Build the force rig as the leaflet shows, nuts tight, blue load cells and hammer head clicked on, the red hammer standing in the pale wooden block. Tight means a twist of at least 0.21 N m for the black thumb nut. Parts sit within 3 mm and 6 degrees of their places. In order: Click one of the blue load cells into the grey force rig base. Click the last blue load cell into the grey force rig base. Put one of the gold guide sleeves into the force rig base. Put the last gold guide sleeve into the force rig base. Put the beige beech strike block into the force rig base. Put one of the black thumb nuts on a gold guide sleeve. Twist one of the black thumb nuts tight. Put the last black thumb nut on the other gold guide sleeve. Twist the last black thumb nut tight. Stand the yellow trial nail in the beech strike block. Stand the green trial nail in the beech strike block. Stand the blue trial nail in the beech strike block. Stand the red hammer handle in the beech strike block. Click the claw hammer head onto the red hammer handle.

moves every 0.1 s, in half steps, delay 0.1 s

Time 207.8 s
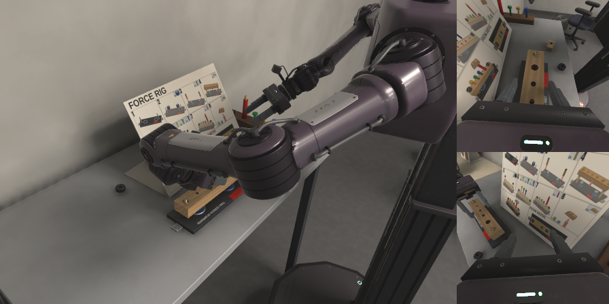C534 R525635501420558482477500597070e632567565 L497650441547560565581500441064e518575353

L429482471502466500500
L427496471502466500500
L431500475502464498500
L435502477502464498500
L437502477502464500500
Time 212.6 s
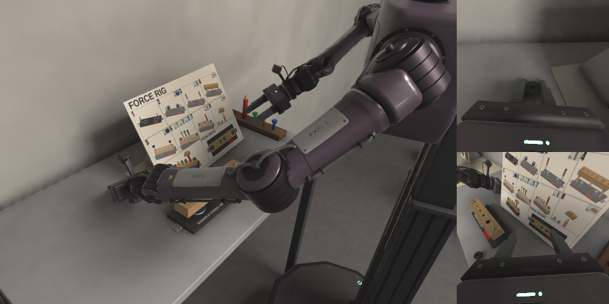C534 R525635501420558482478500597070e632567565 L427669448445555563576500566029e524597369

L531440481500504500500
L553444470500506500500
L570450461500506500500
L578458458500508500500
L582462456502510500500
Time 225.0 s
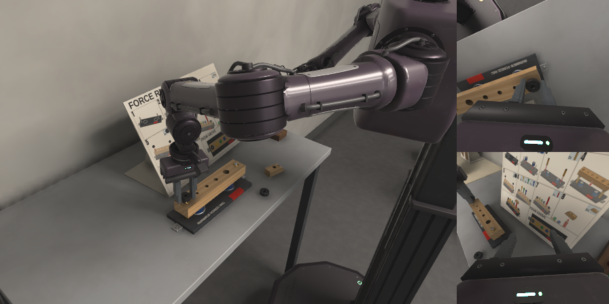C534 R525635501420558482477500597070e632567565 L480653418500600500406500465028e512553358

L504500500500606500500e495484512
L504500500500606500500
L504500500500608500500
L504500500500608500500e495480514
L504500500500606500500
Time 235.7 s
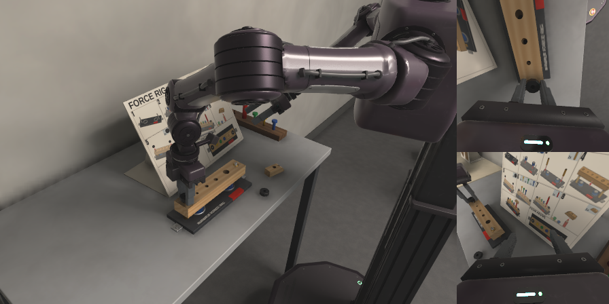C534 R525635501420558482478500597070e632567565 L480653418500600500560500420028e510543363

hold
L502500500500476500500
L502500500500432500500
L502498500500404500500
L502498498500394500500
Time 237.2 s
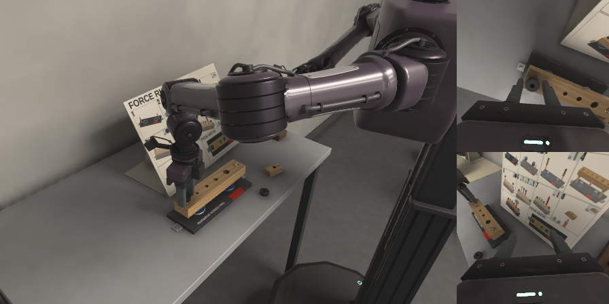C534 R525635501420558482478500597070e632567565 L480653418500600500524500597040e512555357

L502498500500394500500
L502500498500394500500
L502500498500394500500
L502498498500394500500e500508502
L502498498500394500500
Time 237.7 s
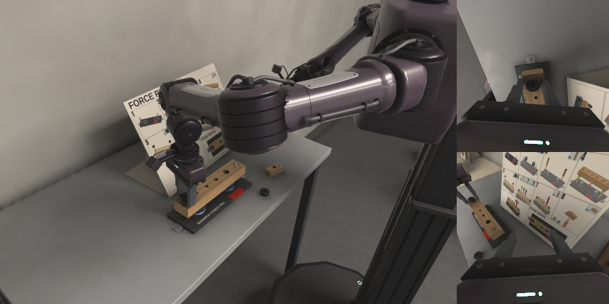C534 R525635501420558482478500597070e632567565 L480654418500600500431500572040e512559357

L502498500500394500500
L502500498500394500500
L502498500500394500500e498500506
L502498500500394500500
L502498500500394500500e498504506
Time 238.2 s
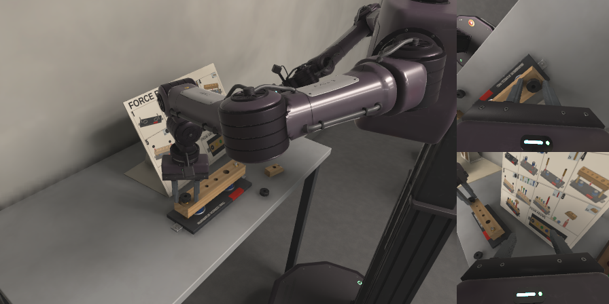C534 R525635501420558482477500597070e632567565 L480654418500600500402500480040e513561356

L502500498498394500500e498502506
L502498500500394500500e496496508
L502498500500394500500
L502498498500394500500
L502500498500418500500
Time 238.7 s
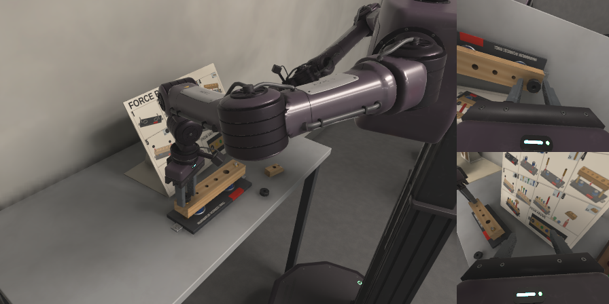C534 R525635501420558482477500597070e632567565 L480653418500600500465500406040e513561356

L502500498500462500500
L502498500500490500500
hold
L502498498500500500460
Le498492502
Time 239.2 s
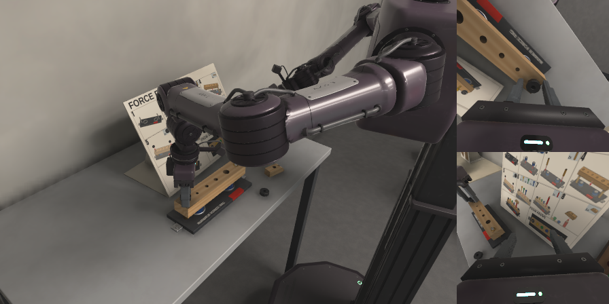C534 R525635501420558482478500597070e632567565 L480653418500600500502500400040e513563356

hold
hold
L502500500
hold
L502500500500526500500
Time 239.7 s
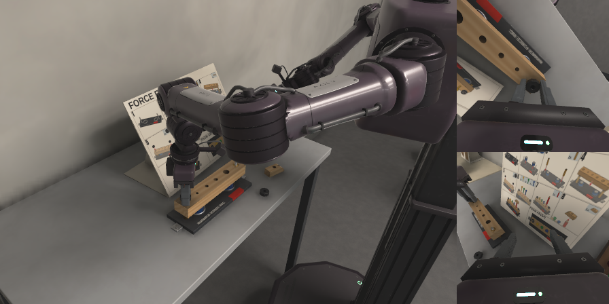C534 R525635501420558482478500597070e632567565 L480653418500600500502500400028e513562356

L502500500500568500500
L502500500502596500500
L502500500500606500500
L502500502500606500500e494484510
L502500502502606500500
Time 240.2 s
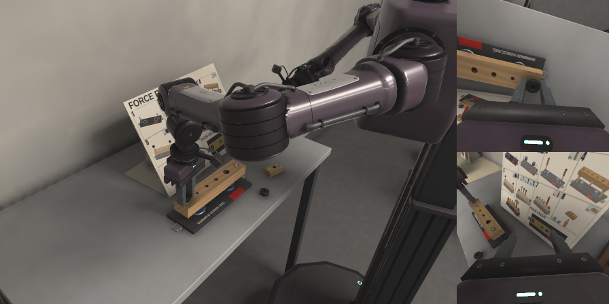C534 R525635501420558482477500597070e632567565 L480653417500600500442500419028e513561356

L502500502502606500500
L504500502500606500500
L504500504500608500500e493484512
L504500504502608500500
L506500504502606500500
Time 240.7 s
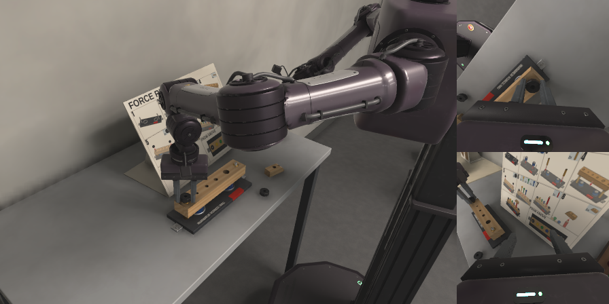C534 R525635501420558482477500597070e632567565 L480653417500600500400500505028e512556357

L506500504500606498500
L506500504500608498500e491482514
L508500502502608500500
L508500502502606500500
L508500502500606498500
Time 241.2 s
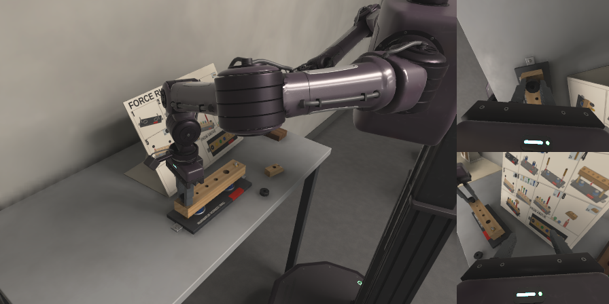C534 R525635501420558482477500597070e632567565 L479654417500600500452500588028e511552359

L508500502500606498500e493478516
L508500500500606498500
L508500500500608498500
L508500500500608500500
L508500498500606500500
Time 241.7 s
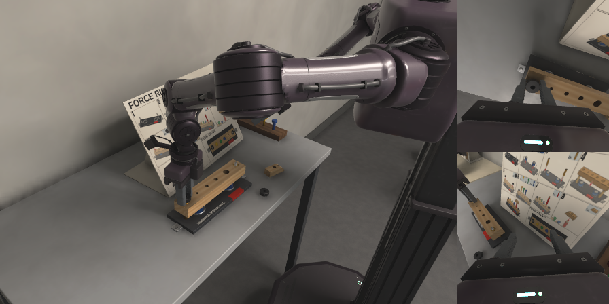C534 R525635501420558482477500597070e632566565 L479654418500600500548500587028e510547361

L508500498500606498500e498494508
L508500498500606498500e498496508
L506500498500608500500e498500508
L506500498500606500500
L506500498500606500500e498506506
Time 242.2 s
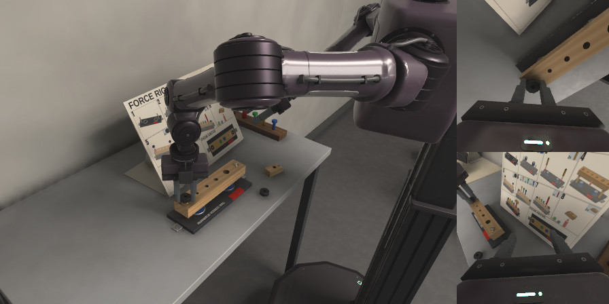C534 R525635501420558482478500597070e632567565 L480654418500600500600500505028e510545362

L504500498500606500500
L504500498500606500500
L504500498500584500500
L502500498500540500500
hold
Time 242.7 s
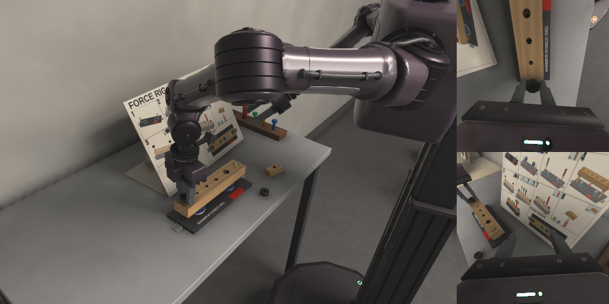C534 R525635501420558482477500597070e632567565 L480654418500600500568500426028e510543363

hold
L502500498500500500512
hold
hold
hold
L502498500500492500500
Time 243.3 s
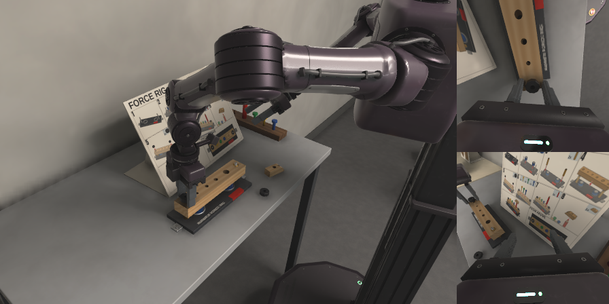C534 R525635501420558482478500597070e632567565 L480654418500600500560500420040e510543363

L502498500500456500500
L502498498500416500500
L502498498500396500500
L502498498498394500500
L502500500500394500500
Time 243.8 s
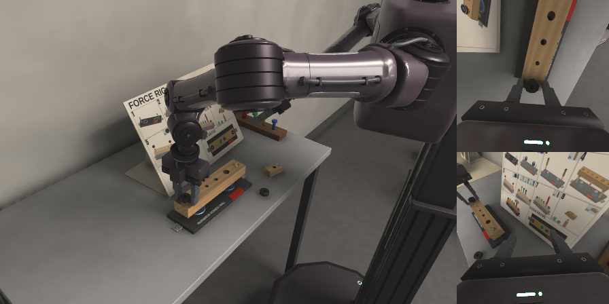C534 R525635501420558482477500597070e632567565 L480654418500600500592500462040e511546361

L502500500500394500500
L502498498500394500500
L502498500500394500500
L502498498500394500500
L502498498498394500500e498512504
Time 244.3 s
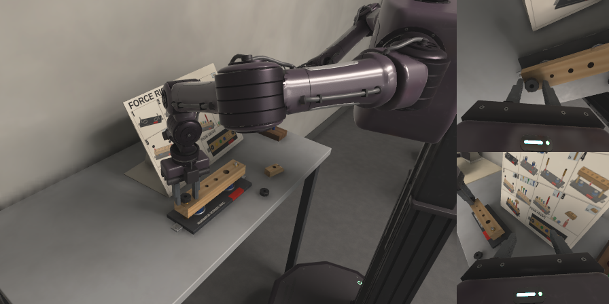C534 R525635501420558482477500597070e632567565 L480654418500600500587499549040e511552359

L500500500498394500500
L502500500500394500500
L502498498500394502500
L502498500500394502500
L502498500500394500500e500510502
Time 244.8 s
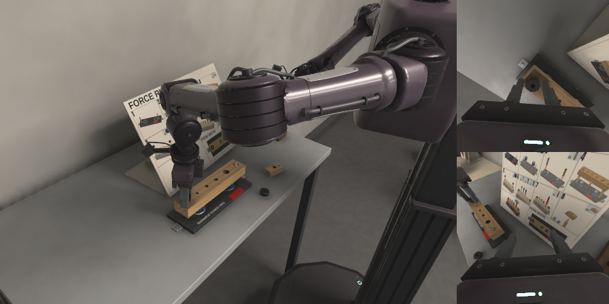C534 R525635501420558482477500597070e632567565 L480654418500600500495500600040e512556357

L502498500500394500500
L502498500500394500500
L502500498500394500500
L502500498500394500500
L502498498500394500500e500510502
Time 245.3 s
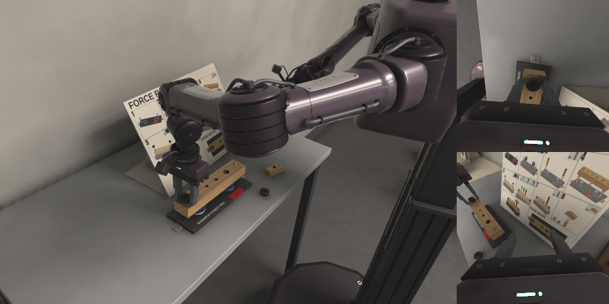C534 R525635501420558482478500597070e632567565 L480654418500600500413500549040e513560356

L502498500500394500500
L502498500500394500500e496496508
L502500500500394500500
L500498500500394500500e498502506
L502500498500394498500e498494504
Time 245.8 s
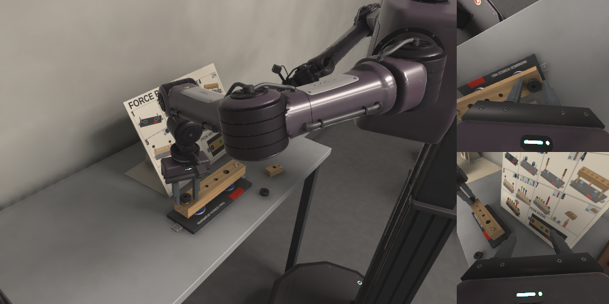C534 R525635501420558482478500597070e632567565 L480654418500600500412500452040e513561356

L502498500500394500500
L502498500500394500500
L502498498500400500500
L502500498500438500500
hold
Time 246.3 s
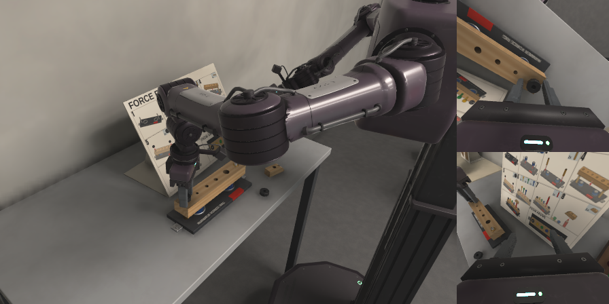C534 R525635501420558482477500597070e632567565 L480654418500600500492500400040e513563356

L502498498500498500500
L502498498500500500460
L502498500
hold
hold
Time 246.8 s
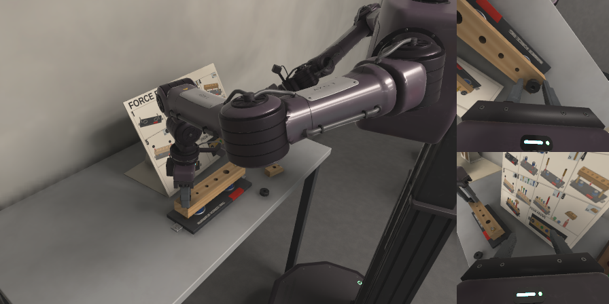C534 R525635501420558482477500597070e632567565 L480654418500600500502500400033e513563356

hold
hold
L502498500500508500500e498490502
L502498500500546500500
L502498500502584500500
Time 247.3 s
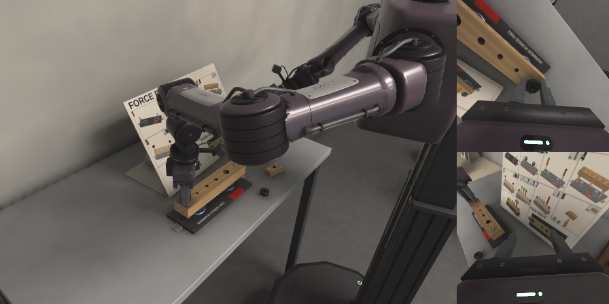C534 R525635501420558482477500597070e632567565 L480654418501600500495500400028e513563356

L502498500502602500500
L502498502502606500500
L502498502502608500500e496484506
L502498502502608500500
L504498504502606500500
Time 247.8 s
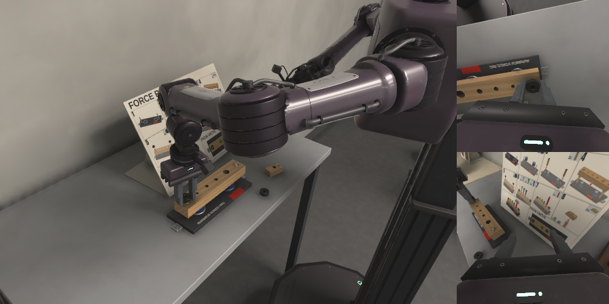C534 R525635501420558482477500597070e632567565 L480654417500600499414500448028e513560357

L504498504502606500500
L504498504502608500500e494482510
L506498504502608498500
L506498504502606498500
L506498504500606498500
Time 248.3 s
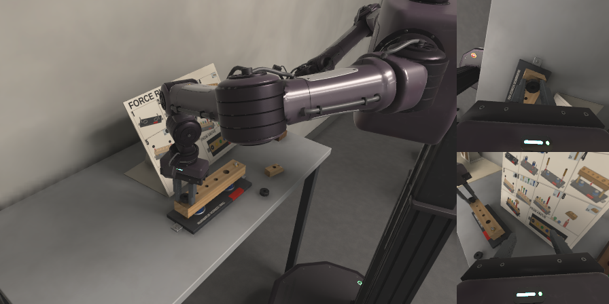C534 R525635501420558482478500597070e632567565 L480654417500600500411500545028e512555358

L508498504500606498500
L508498502500606498500e493484512
L508498502500608498500e493480512
L508498502500608498500e493480512
L510498500500606498500e495480514
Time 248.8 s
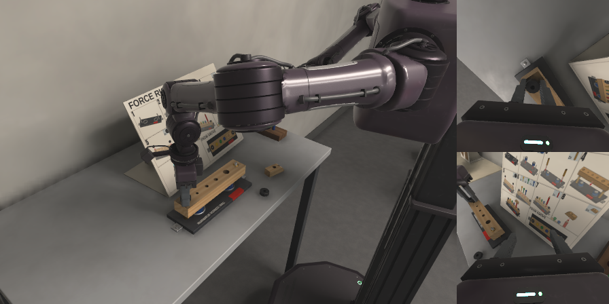C534 R525635501420558482478500597070e632567565 L479654418499600500491500600028e511551359

L510498500500606498500
L510498500500608498500
L508498498500608498500
L508498498500606500500
L508498498500606500500e498494508
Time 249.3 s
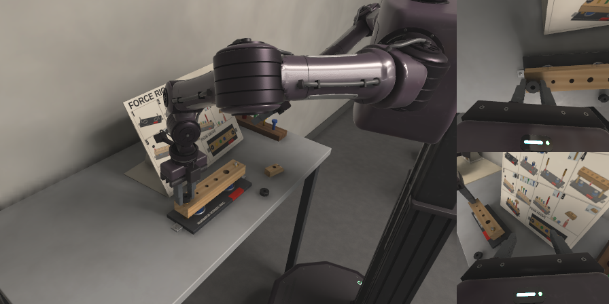C534 R525635501420558482478500597070e632567565 L479654418500600500579500561028e510546361

L508498498498606500500e498496508
L506498496498606500500e498504504
L506498496498608500500
L506498496500606500500
L504498496500606500500
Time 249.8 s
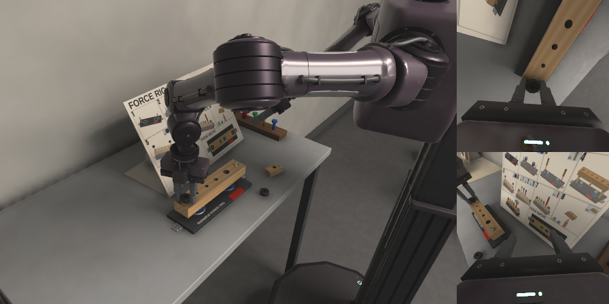C534 R525635501420558482478500597070e632566565 L480654418500600500597500475028e510545362

L504498496498600500500
L504498498498562500500
L502498498500522500500
hold
hold
